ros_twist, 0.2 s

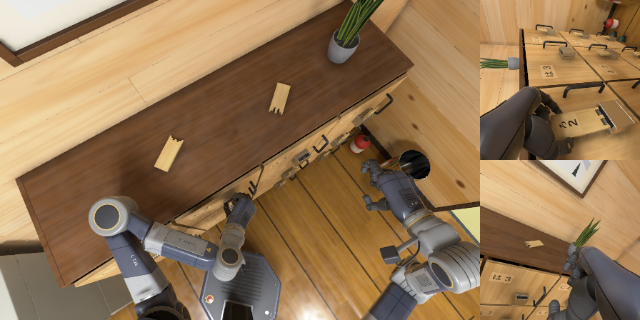R 510 -181 1430, 30 26 -92, 86 34 38, 34, tips 16 13 110, 15 80 111, 6 44 74, -10 40 66, -22 39 60. L 435 124 1201, 48 52 -71, -74 68 0, 25, tips 15 -19 124, 16 -74 125, 6 -45 63, -10 -43 56, -22 -42 51. Camera 326 88 2035, 28 5 -96, 21 -98 1

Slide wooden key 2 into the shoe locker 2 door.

right_twist: {linear: {x: 0.000, y: 0.000, z: 0.000}, angular: {x: 0.00, y: 0.00, z: 0.00}}
right_gripper: {position: 0.034}
right_thumb: {thumb_x: 0.000, thumb_y: 0.000, thumb_z: 0.000}
right_index: {index_x: 0.000, index_y: 0.000, index_z: 0.000}
right_middle: {middle_x: 0.000, middle_y: 0.000, middle_z: 0.000}
right_ring: {ring_x: 0.000, ring_y: 0.000, ring_z: 0.000}
right_little: {little_x: 0.000, little_y: 0.000, little_z: 0.000}
left_twist: {linear: {x: 0.006, y: 0.000, z: -0.011}, angular: {x: 0.00, y: 0.00, z: 0.00}}
left_gripper: {position: 0.010}
left_thumb: {thumb_x: 0.000, thumb_y: 0.000, thumb_z: 0.000}
left_index: {index_x: 0.000, index_y: 0.000, index_z: 0.000}
left_middle: {middle_x: 0.000, middle_y: 0.000, middle_z: 0.000}
left_ring: {ring_x: 0.000, ring_y: 0.000, ring_z: 0.000}
left_little: {little_x: 0.000, little_y: 0.000, little_z: 0.000}
